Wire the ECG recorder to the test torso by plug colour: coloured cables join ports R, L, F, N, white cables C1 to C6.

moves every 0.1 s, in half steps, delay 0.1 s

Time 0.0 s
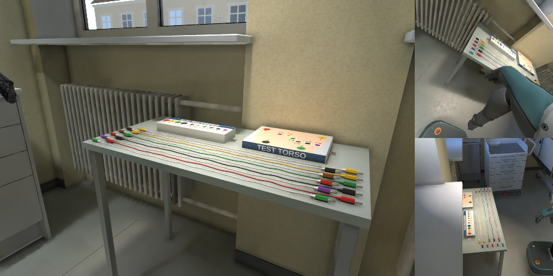C519 R361530409500600499562501578096t515488623i521606624m504606625r487607622l472604602e387524332

hold
Rm500498500
Ri498500500m500481499r500489501l500498501
Ri496500500m500456485r500458494l502476507
Ri495500500m502446462r502437467l506446496
Rm502461457r503451448l507440468
Ri498500500m502484471l505464455
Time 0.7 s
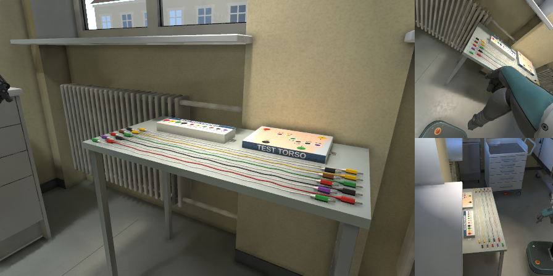C519 R361530409500600499562501578075t515488623i517605624m505551598r489548601l476560605e387524332

Rl501491466
Rm500499494l500501485
Rm500500495r500501495
Rl500500497e510500507
R498500499e524500518
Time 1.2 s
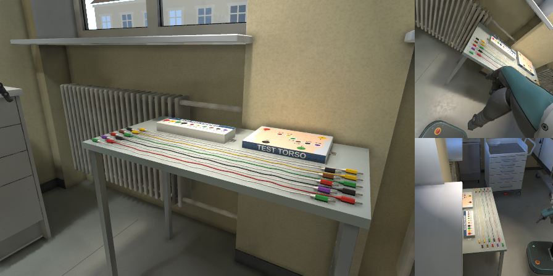C519 R361530409500600499562501578072t515488623i515606624m506543575r490540568l479539561e388524333

Re535500527
R500498500t500504501i500496501e529498527
R500488500t500510502i500491502e516498522
R500484497t500512501i500488501
R498488499t500511499i500487495
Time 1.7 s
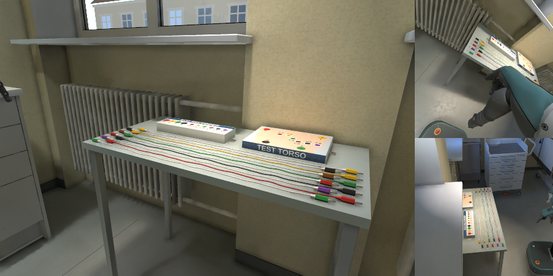C519 R361528409500600499562501578061t515495625i515598625m506544574r490540566l478539559e393523338

Rt500510495i500489492
Rt500510489i500489485
Rt501511484i501489487
Rt500509487i501490491
Rt500511492i501490497
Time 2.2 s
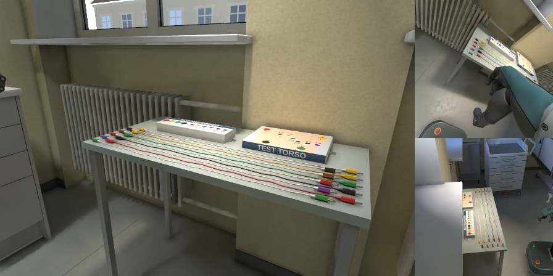C519 R361527409500600499562501578031t517514611i516577609m506544574r490540566l478539559e393523338

Rt501511498i501490500
Rt502511499i501495500
Rt501506500i500498500
R498506499t500499499i501495498m500500499r500500499e500508500
R498522499t499495500i500499500m500500501r500501500e500522500
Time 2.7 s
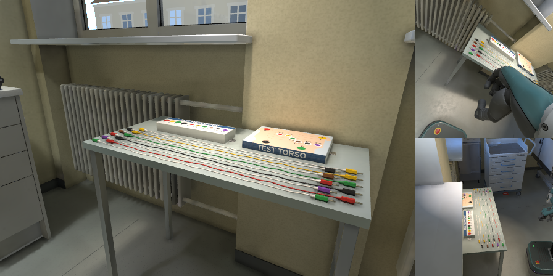C519 R361528409500600499562501578012t517528606i517567608m506543574r490540566l478539559e393523338

R500540497t500501500i500499500m500500501r500501500e501538498
R501550498r500500501e502546497
R500548500t501504500e501546498
R500536500t500506498i501493498m500500499r500500499l501501499e498542503
R498520499t500501500i500499500m500501500r499500500l501500500e498526503
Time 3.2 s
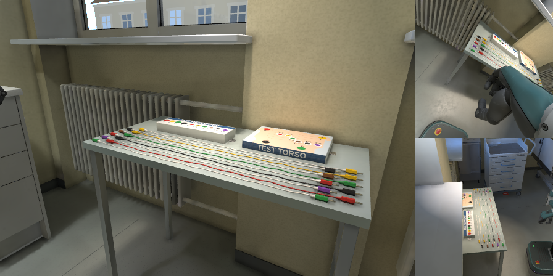C519 R361538409500600499562501578011t517528606i518565607m506543574r490540566l478539559e393534338

Rt500503499i500497499m500500499r500500499
Rt500498501i499503501m500500501r500500501l500500501
Rt500499501
hold
hold
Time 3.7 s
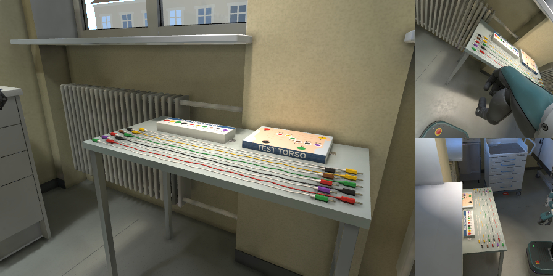C519 R361539409500600499562501578009t517530607i518565608m506543575r490540567l479539560e393535338

R500500500r500500499
R502500504503502500500
R506498509508504499500
R512498517516508499500
R519494525524512501500
R529492532532516501500
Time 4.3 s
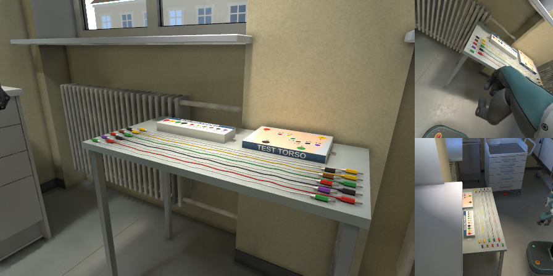C519 R363539412500600506565495576009t517530607i518565608m506543575r490540566l479539560e395535338

R534486538539516502500e523506480
R540480543546516502500e527506475
R543470546553516503500e532506474
R545460547560514503500e539506475
R544448544568510504500e543504473
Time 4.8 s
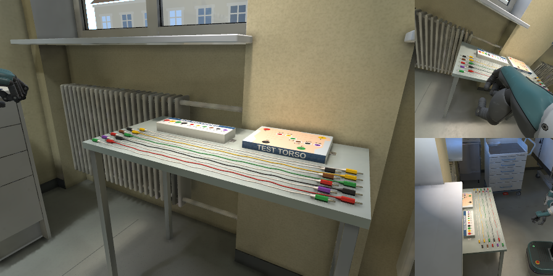C519 R372533424502590543575470559009t517530607i518565608m506543575r490540566l479539560e402537332

R541436539570504503500e549504469
R534426531573496503500e551500466
R524418521576488503500e555498464
R511414508576478503500e559496462
R496414495573466500500e562494462
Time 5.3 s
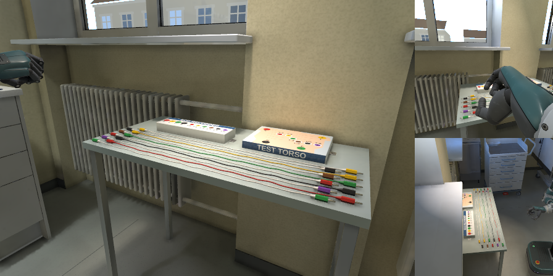C519 R381514434498549587576444533009t517530607i518565608m506543575r490540566l479539560e415537324

R477420480565454497500e565490461
R461434465556444492500e568486461
R447454454544434488500e568480461
R438482445529430485500e568478461
R436510439512428481500e566474463
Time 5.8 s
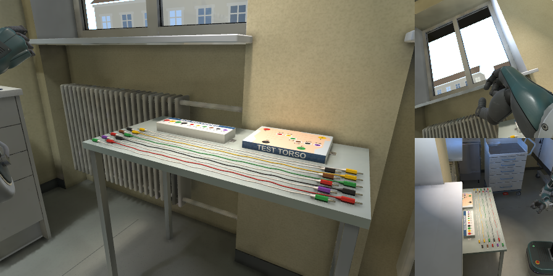C519 R372496427456506590558425533009t517530607i518565608m506543575r490540566l479539560e431533314

R441538435495430476500e565470464
R453564436481436473500e564466466
R469586439466444469500e561464466
R490604444455454466500e560462468
R512614448447468464500e556460470
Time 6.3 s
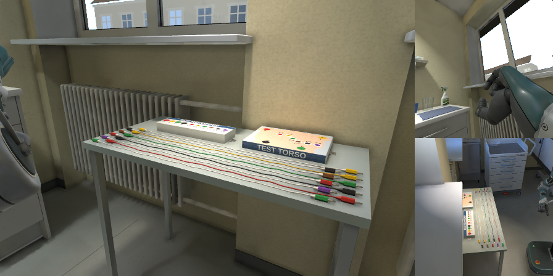C519 R359511410420529552515425565009t517530607i518565608m506543575r490540566l479539560e445525305

R534616453442482464500e551460469
R556618457439496461500e547458468
R574612463441506462500e545458471
R583594467448514466500e538462474
R589582472453522466500e531464476
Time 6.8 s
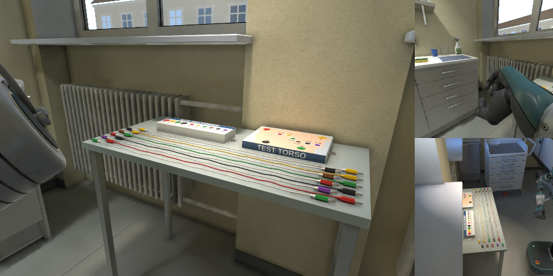C519 R373540397431570521492464593009t517530607i518565608m506543575r490540566l479539560e456516298

R592568475459528468500e527468478
R590554481466530472500e523470480
R583542483474530475500e521474483
R574530486479528479500e517476485
R563520487483524482500e513480487
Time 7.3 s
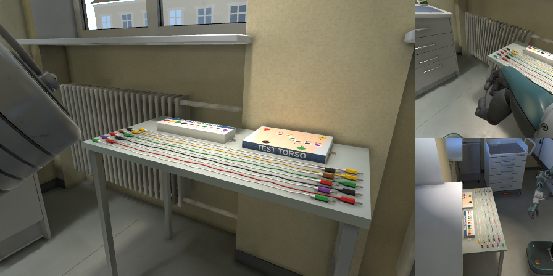C519 R396556391454588510511494599009t517530607i518565608m506543575r490540566l479539560e462509293

R548514489488518486500e510484490
R533508493493512490500e508488493
R515504497496508495500e504494495
hold
hold
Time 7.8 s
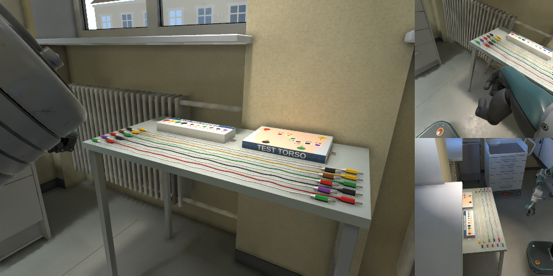C519 R407559389463593509524500597009t517530607i518565608m506543575r490540566l479539560e463507292

hold
R498500499
hold
B503502501
B510506503
B521512507
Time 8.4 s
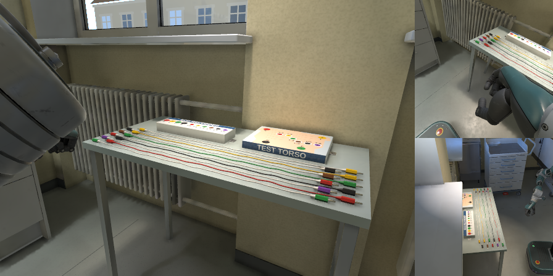C519 R407559390463593509523500597009t517530607i518565608m506543575r490540566l479539560e463506293

B531518510
B540523514
B547527516
B553531518
B557533518
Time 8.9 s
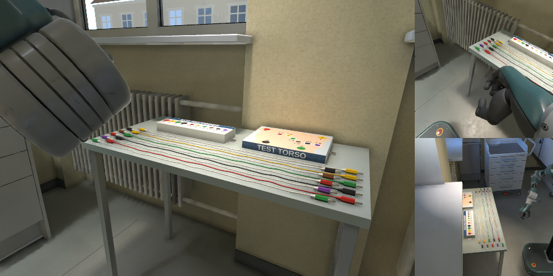C519 R407559412463593507519500598009t517530607i518565608m506543575r490540566l479539560e468507321

B559535519
B559535520
B557534520
B553531518
B548528516
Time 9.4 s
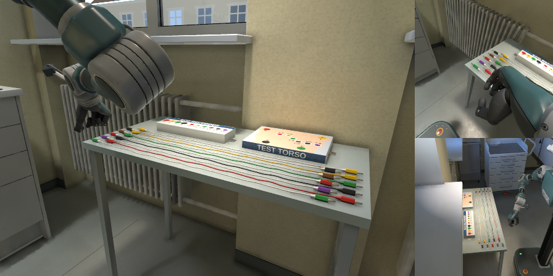C519 R406559449463593504513500599009t517530607i518565608m506543575r490540566l479539560e473506362

B542525514
B535520512
B526515508
B515508505
hold
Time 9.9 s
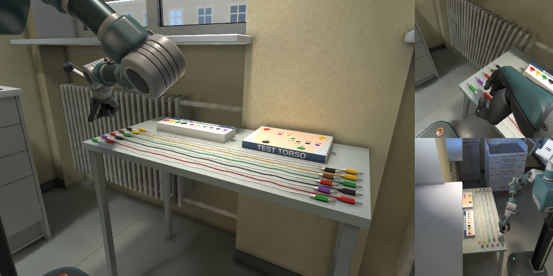C519 R404559472462593503508500600009t517530607i518565608m506543575r490540566l479539560e474506384

hold
hold
hold
hold
hold
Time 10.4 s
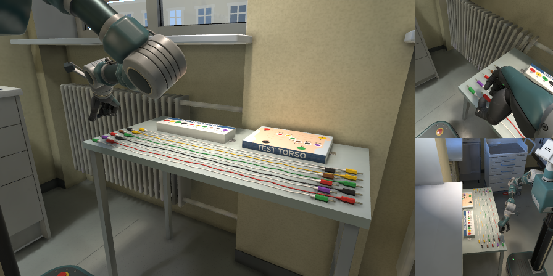C519 R403559472462593503508500600009t517530607i518565608m506543575r490540566l479539560e474506384

hold
hold
R498504503
R497510510
R495520519
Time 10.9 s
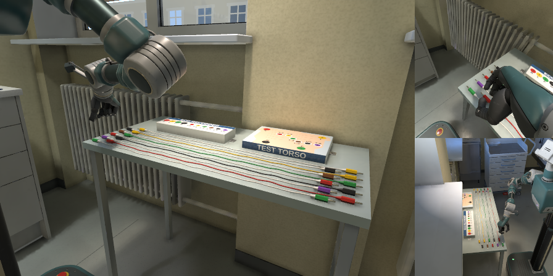C519 R403559473462593503508500600009t517530607i518565608m506543575r490540566l479539560e474507385

R495528526
R495536536
R496544542
R496548545
R494548544501500498500
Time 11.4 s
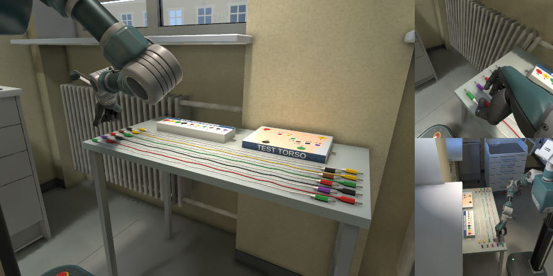C519 R403568481462593503508500600009t517530607i518565608m506543575r490540566l479539560e470513392

R495540539
R495534534
R497524523
R497516513
R498506506
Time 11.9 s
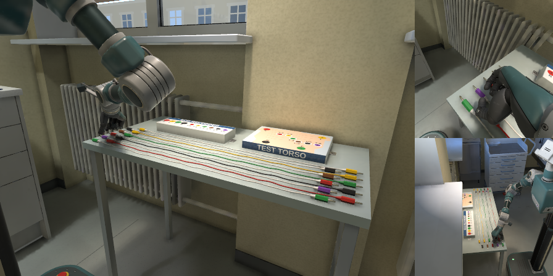C519 R402577490463593503508500600009t517530607i518565608m506543575r490540566l479539560e466517398

hold
hold
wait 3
R497500498
hold
hold
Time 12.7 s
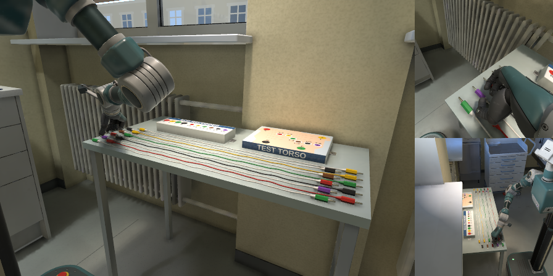C519 R402577490463593503508500600009t517530607i518565608m506543575r490540566l479539560e466517398

hold
R497502500
R497506500
R496510502
R496512502500502500500
R496512502
R496512502
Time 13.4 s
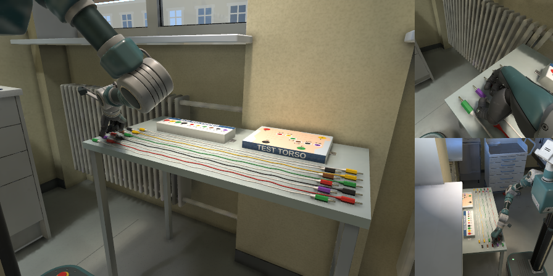C519 R402580490463593503509500600009t517530607i518565608m506543575r490540566l479539560e464518398

R499510502
R497512500
R498512499
R497510500
R500506500
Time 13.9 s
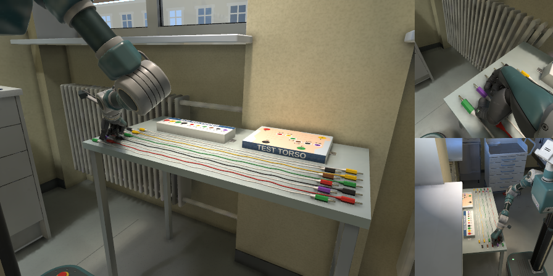C519 R402583490463593503509500600009t517530607i518565608m506543575r490540566l479539560e463519398

R497504500
R498504499
hold
R498504499
R498504499
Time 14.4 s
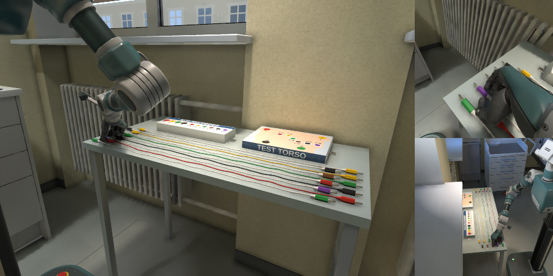C519 R402584491463593503509500600009t517530607i518565608m506543575r490540566l479539560e463519398

R498500499
hold
hold
hold
hold
hold
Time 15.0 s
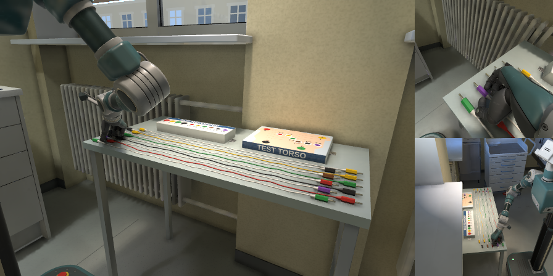C519 R402584491463593503509500600009t517530607i518565608m506543575r490540566l479539560e463519398

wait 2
R498502499
hold
R498504499
R497504500
R497506500r500500501
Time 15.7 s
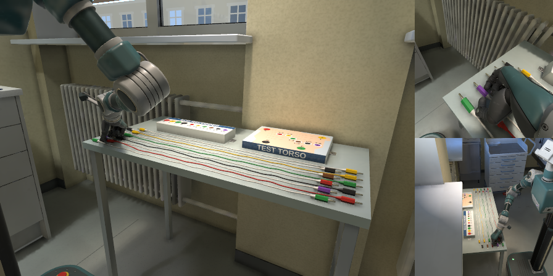C519 R402584491463593504509500600009t517530607i518565608m506543575r490540566l479539560e463519398

hold
R497500500
R498500499
Rt500499500
hold
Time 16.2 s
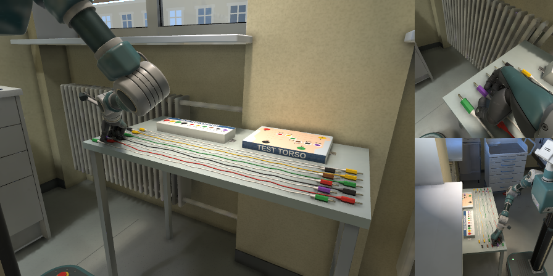C519 R402584491463593503509500600009t518530606i518565608m506543575r490540567l479539560e463519398

hold
Rr500500499
hold
Rt499500501
Rt499501501i500498500
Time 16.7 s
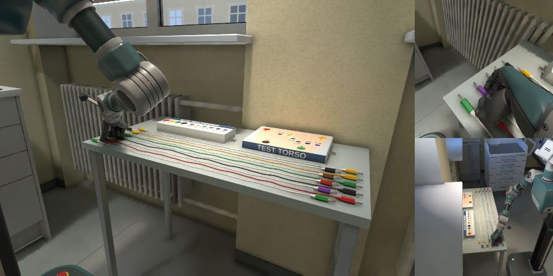C519 R402584491463593503509500600010t518529606i518565608m506543575r490540566l479539560e463519398

Rt500504500i501495500
Rt500505500
Ri501495500
Rt500500499i500499499
Rt500506496i501492495m500500498r500500499l500500498
